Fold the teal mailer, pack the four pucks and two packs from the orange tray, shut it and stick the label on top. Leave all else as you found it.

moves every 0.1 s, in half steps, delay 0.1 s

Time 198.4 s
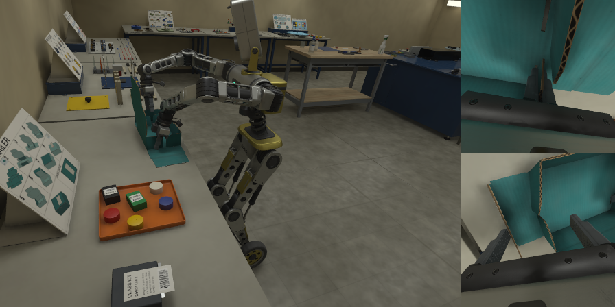C530 R403657621511597477542474413105e446593685 L425675553472595489538501407003e485585516

R490556515525500513500e489498481
R497576501518500509500e484514474
R503578495515500505500e486520475
R504562488509500505500e488514476
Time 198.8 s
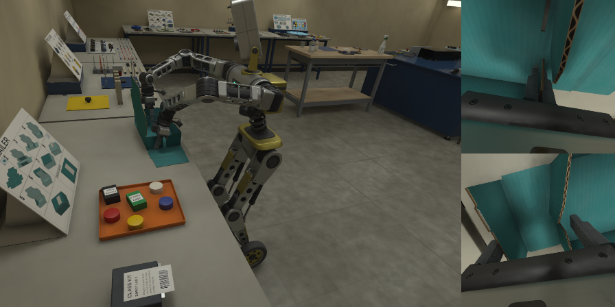C530 R402671622504600492544491411105e443595680 L425675553472595489538501407003e485585516

R505536487505500503500e492512485
R505516487502500501500e496508491
R507506481e495500488
R510504476
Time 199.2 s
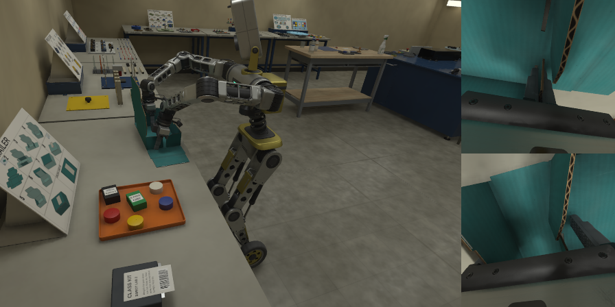C530 R403676620502600495544495410106e441596677 L425675553472596489538500407003e485585516

R508496479
R507486481 L508526502
R505472480485498495500
R505464480476498490500 L504526504
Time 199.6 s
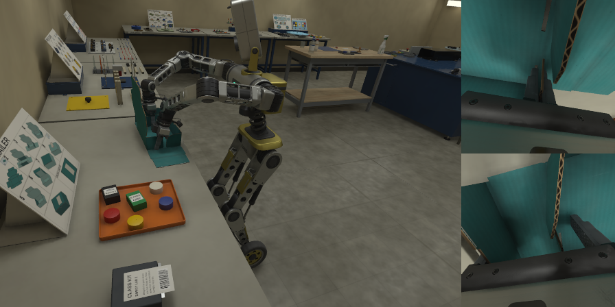C530 R404673620503600494543493410107e442595678 L425675552473596489538500407003e485585516

R506466479474498489500 L504526506
R506470479477498488500
R505472478475498487500 L503526508
R507474477473498486500
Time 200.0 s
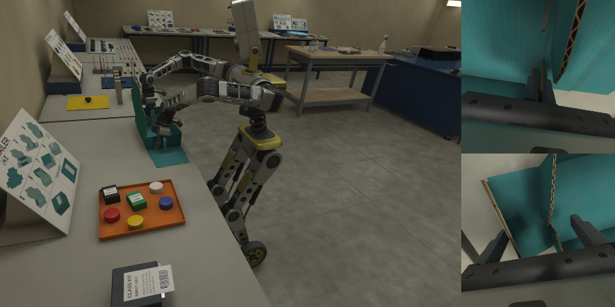C530 R404666619510597480542477412107e444595682 L425675552473596489538500407003e485586516

R510468471469498486500
R513460466463498484500
R515460461458498481500 L502526510
R517468457459498479500
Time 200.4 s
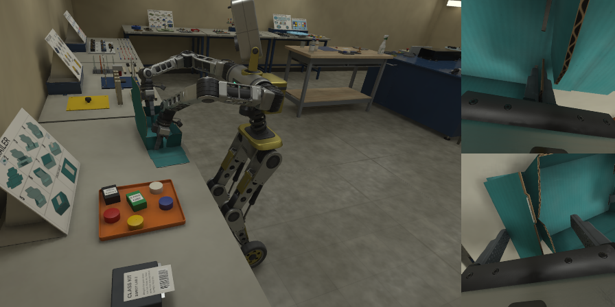C530 R405657616518590460539456419107e446596687 L425675552473596488538500407003e485586516

R518478455459496479500
R519488454460496482500e502520505
R517502457462498483500e503522504
R515514461468498484480
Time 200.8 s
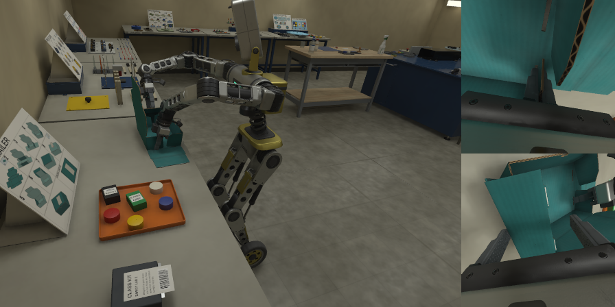C530 R408649610527577442533436431104e447598688 L425675552473596489538500407003e485586516

R510536471489496495500
R505554480512496506465
R502564487523498512500
R500560491526498511472
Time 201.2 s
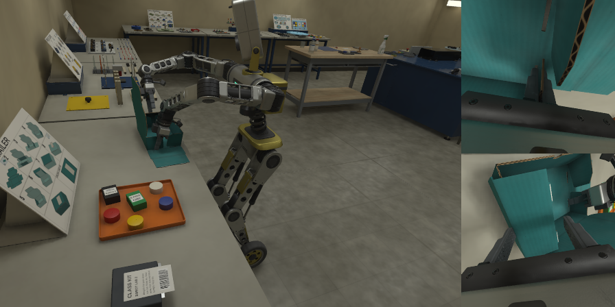C530 R409652607524582449536443426068e446597686 L425675552473596489538500407003e485586517

R498550499528498512500
R499528497527498514494
R497522501529500514500e489476477
R499524497529500514497
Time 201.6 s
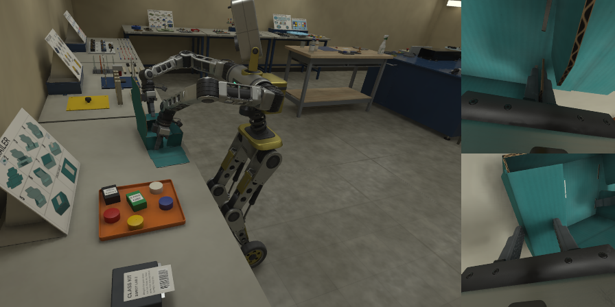C530 R409659608515594469541466415051e443594681 L425675552473596489538500407003e485586516

R498526499527500514500
R498526499521498511500
R497526501519498507500
R496526503517500506492
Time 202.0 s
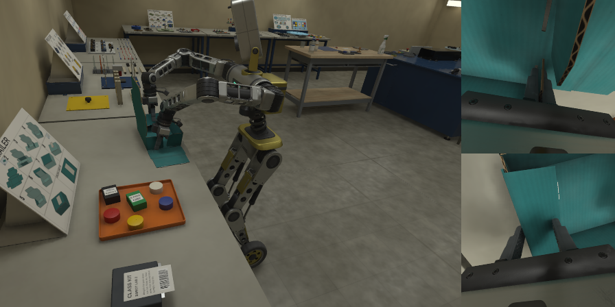C530 R409664608506599487544486411048e441591675 L425675552473596489538500407003e485586517

R496526504514500507495
R496532504512500506493
R494540508513500505500
R493550510515500505500
